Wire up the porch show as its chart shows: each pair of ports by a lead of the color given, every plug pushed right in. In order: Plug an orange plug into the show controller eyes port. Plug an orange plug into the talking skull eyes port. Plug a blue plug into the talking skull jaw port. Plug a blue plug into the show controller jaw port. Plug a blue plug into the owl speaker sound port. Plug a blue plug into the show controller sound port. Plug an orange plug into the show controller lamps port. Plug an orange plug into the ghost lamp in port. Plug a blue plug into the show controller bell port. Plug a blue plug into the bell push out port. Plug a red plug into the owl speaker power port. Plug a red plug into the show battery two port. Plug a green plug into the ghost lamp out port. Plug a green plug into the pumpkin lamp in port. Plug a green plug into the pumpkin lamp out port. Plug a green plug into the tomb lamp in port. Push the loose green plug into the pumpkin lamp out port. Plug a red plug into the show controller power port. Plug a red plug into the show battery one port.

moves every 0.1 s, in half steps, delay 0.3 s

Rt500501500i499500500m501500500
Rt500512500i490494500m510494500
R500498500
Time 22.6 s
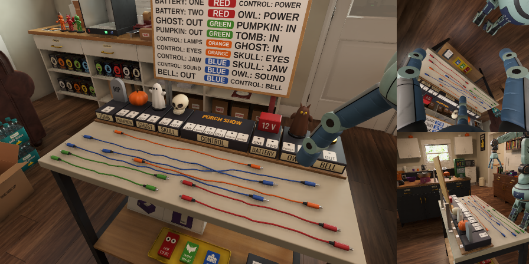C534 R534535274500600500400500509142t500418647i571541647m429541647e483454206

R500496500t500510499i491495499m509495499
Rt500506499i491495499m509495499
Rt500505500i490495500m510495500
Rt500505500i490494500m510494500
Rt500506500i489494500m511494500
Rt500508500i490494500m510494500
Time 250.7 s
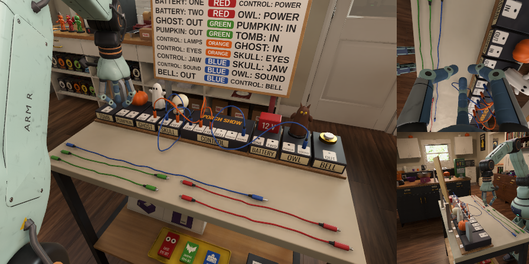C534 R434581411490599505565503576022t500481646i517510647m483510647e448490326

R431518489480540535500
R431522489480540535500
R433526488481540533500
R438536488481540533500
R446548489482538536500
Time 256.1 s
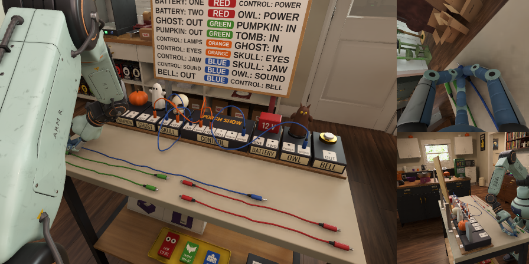C534 R389618406426567505567574495005t500490643i511502643m490501643e444511346

Rt500514492i482493488m519494488
Rt500510495i482493489
Rt500507496
Ri483495490
Rm518496489
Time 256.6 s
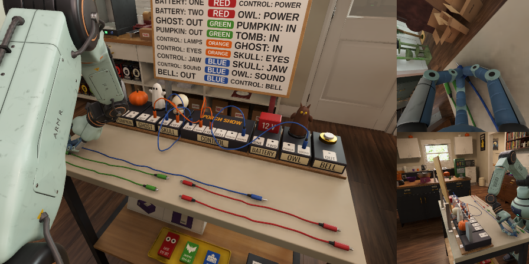C534 R389618406426567505567574495003t500492642i510502643m490500642e444511347

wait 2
R512484499
R523464497i482495489m519496489
R533444495508492492500
R538432493515484485500t500506497
R547422492523478477500
R556422492528472471500
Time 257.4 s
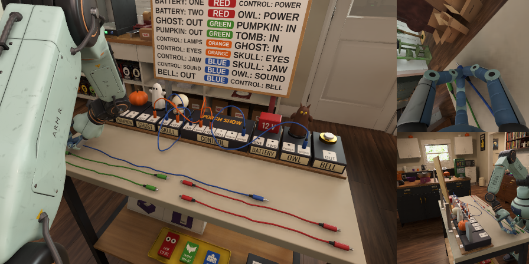C534 R391615405426567505567574495003t500492642i510502643m490500642e445508345

R570432489532470468500i482495489
R584452489532470468500
R593472488530470467500
R597486484531468465500
R599494484531470465500i481496489m520496488
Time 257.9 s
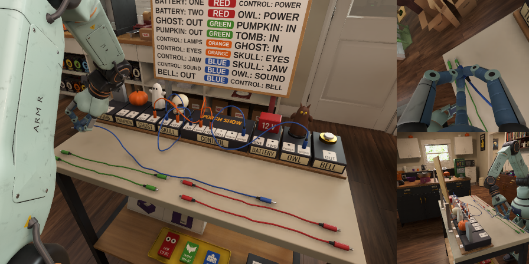C534 R406596403441581508579555526003t500493642i510502643m490501643e448493329

R599496484530470467500
R600496485530470467500t500505497
R600496485532470466500t500507496i482496489m519496489
R599496483532470466500
R599496483530470467500
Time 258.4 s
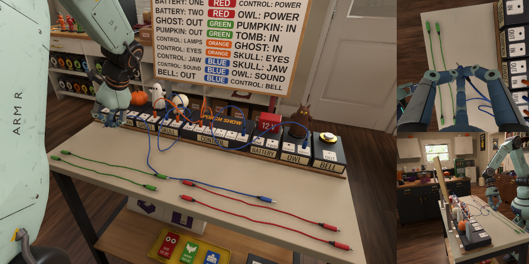C534 R433592399464591519578518559002t500493642i510502643m490501643e453484316

R601496483530470467500
R601498483530472467500
R594498485530472467500
R587498486526474470500
R583500486525476472500
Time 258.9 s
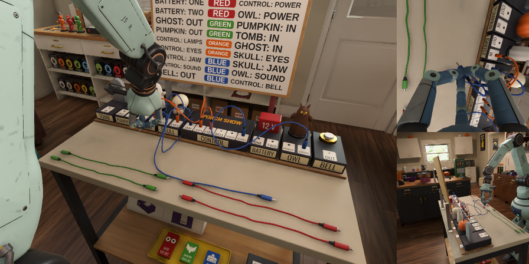C534 R460590395483590539557477579002t500494641i510503643m490501643e456479305

R583500486525478474500
R585500485525476472500m519495488
R591500483528472471500
R600498487528474471500
R604500498520482478500
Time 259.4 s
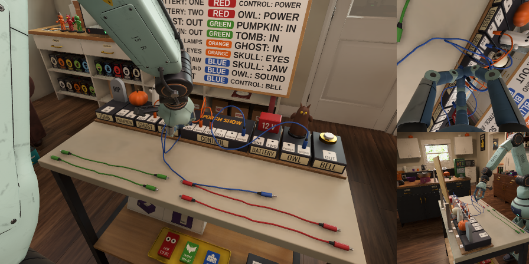C534 R485589391494581559527445579002t500494641i510503643m490501643e459477300

R595510511512490488500
R568522534505496493500
R540532553i483493489m518495489
R521532557
R510528552
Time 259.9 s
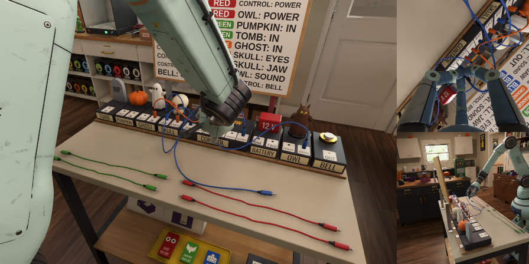C534 R511589390497568573499427568002t500494641i510503643m490501643e471482305

R504522541
R501516529
R500508515
hold
hold
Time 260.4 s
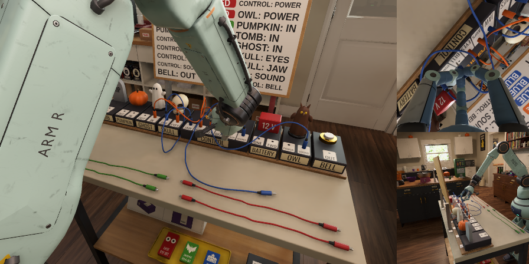C534 R518597403497568573498427568002t500494641i510503643m490501643e479490316

hold
hold
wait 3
R500502504500500496500
R499502506500500491500
R499502508498500490500
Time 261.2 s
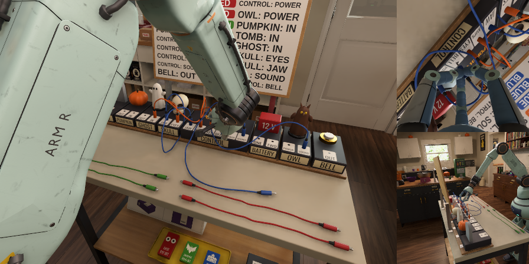C534 R518598405498568573498427568002t500494641i510503643m490501643e479491317

R498502510498500490500
R499502508500500489500
R499502508500502491500
R500504509
R500504509501500498500
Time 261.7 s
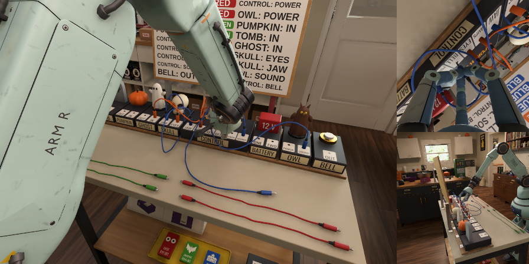C534 R518599407502569572493428569002t500494641i510503643m490501643e478491318

R504506506
R503506503
R502506501
R500506500
R500506500
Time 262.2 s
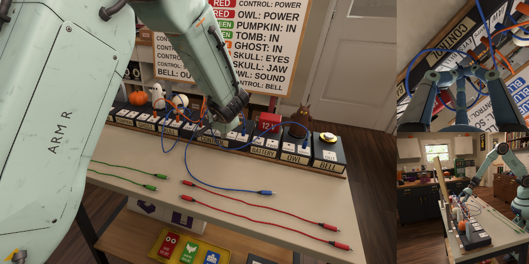C534 R518600409506569573490428569002t500494641i510503643m490501643e478492320

R499508497
R499510497
R500512500
R500512500
R500510500
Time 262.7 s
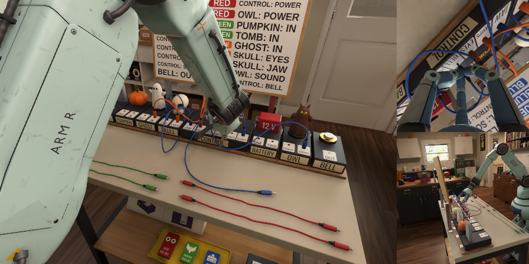C534 R518601409506568573490428568002t500494641i510503643m490501643e478493320

R500500500500500500500
hold
hold
hold
hold
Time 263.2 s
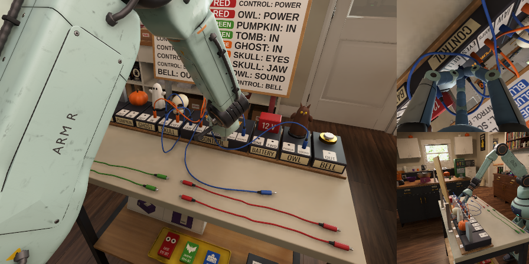C534 R518602409506568573490428568002t500494641i510503643m489501643e479493321

hold
Ri484493489m517494489
R499498502t500502499i488496493m513496493
Rt500494503i497501500m503502500
R498496499497500501500t500488505i505506503m495507503
R497492501487508505500i507507504m493508504
R498488504477514507500i507507503m493508503
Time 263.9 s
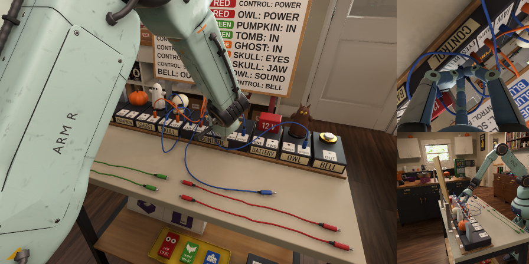C534 R518602409506568573490428568002t500494641i510503643m489501643e478493321

R498488504474516508500i504503502m497505502
R500488504474516508500i501500500m500502500
R500488504474516508500m501500500
R500488504474518508500
R501488503473518508500t500499500
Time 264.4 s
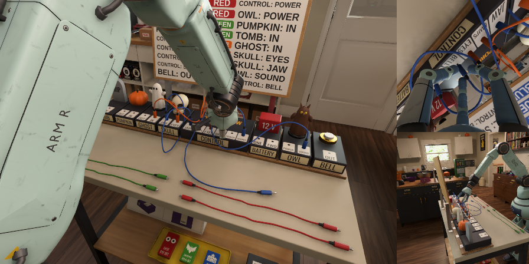C534 R518600409507578562500438578022t500482646i517510647m483510647e476491320

R501490503473518508500
R503490503472520509500
R502490505470520509500
R503492508473518508500
R501494512474516508500
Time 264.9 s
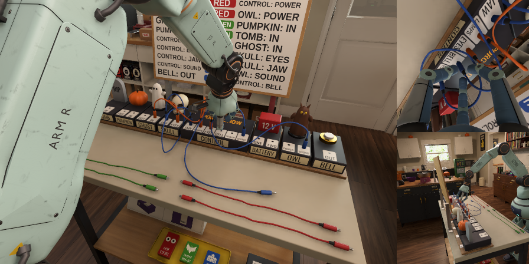C534 R518597410509591540517459589022t500481646i516509647m484510647e474493323

R500496511482512505500
hold
R500500500
R501500498500500500500
hold
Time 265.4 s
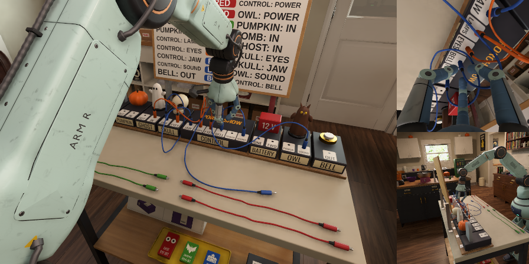C534 R519595411506598517534482592022t500481646i516509647m484510647e476500331

hold
hold
R497502501
R497506503t500504500i496498500m505497500
hold
R500504500t500504500i496498500m505497500
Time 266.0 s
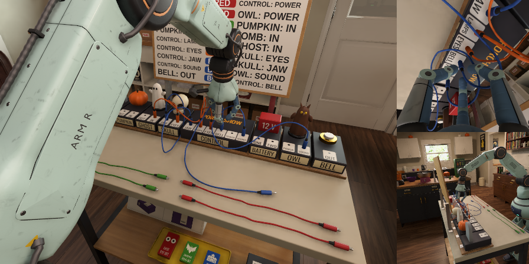C534 R518595411506598516534483592022t500481646i516509647m484510647e476500331

Rt500504500i495497500m505497500
R501502498t500504500m505497500
R499502497t500504500i495497500m505497500
R499504497t500505500i495497499m505497499
R501508498t500501500i495497500m501499499
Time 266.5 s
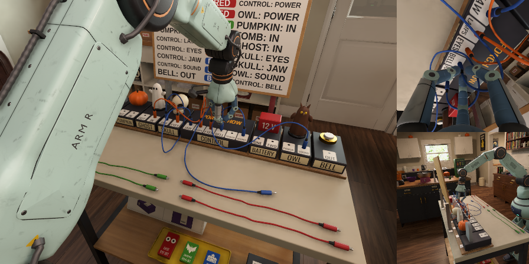C534 R518596412506598516534482592009t500487646i511506647m490506647e476501331

R502512496t500501499i497499499m504497498
R500516496t500505498i493496496m508494496
R499516497t500509496i489494493m513492493
R499518497t500510496i488493492m514491492
R499522497m513491492
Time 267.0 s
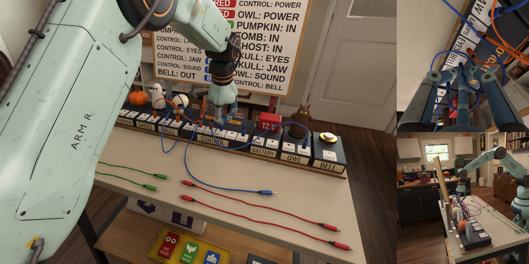C534 R518597411506598517534482592003t500489647i507505647m493505647e476500331

R499526497t500508496
R499528497
R499528497
hold
hold
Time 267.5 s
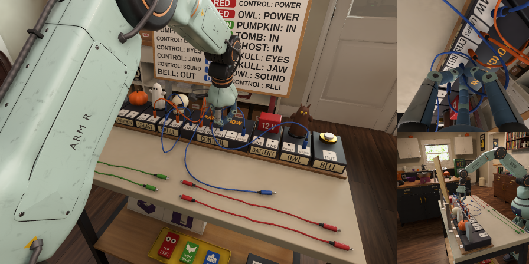C534 R518598410507598517534481592002t500492646i507506647m494506647e476500331

hold
R499512497t500505497i490492494m511491493
R500504500t500499499i498496497m502496496
R500500500t500492501i506501500m493501499
R500494500t500490501i509504500m490503500
R501482498t500491501i509504500m490504500
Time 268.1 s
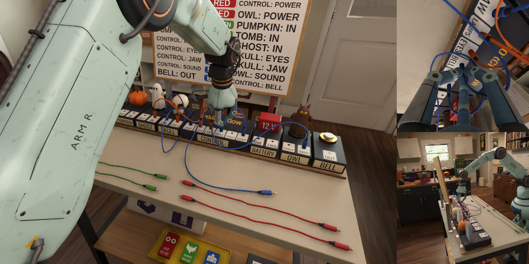C534 R518599410507598517534482592002t500491645i507506647m494506647e476501331

R499472497t500496500
R498458495t500499500i502501500m498501500
R498446490
R499440478
R499440462496496498500
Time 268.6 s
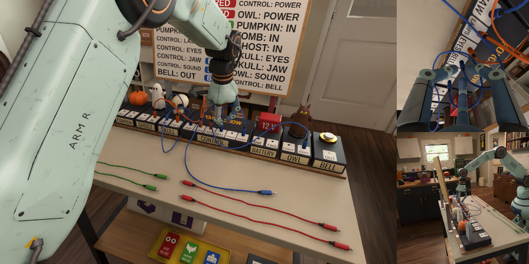C534 R518595410506598516534482592023t500481646i517510646m483510646e476499330

R501446457488480493500
R503456458480464487500
R507470455474458484500
R511484450474458484500
R516498448474458484500
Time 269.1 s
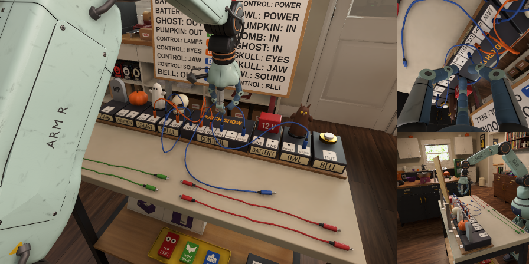C534 R518579401509599512524486596023t500481646i517510646m483510646e472492322

R519508447475456482500
R521516448475456482500
R521520448475456482500
R521520448475458482500
R520520450475458482500
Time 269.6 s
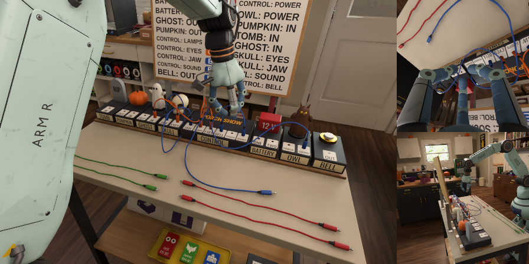C534 R522577387523597495483509598023t500481646i517510646m483510646e469488318

R520518450475458482500
R520518450475458482500
R521520448475456482500
R521522448475456482500
R519528452475458482500
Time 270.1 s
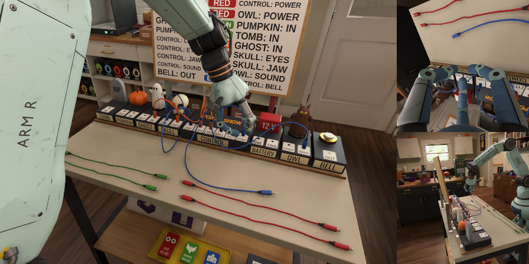C534 R528582372542590486449536578023t500481646i517510646m483510646e467485314

R518534455475458482500
R512542462475458482500
R510550467475458482500
R506554476477458483500
R503558484479458484500
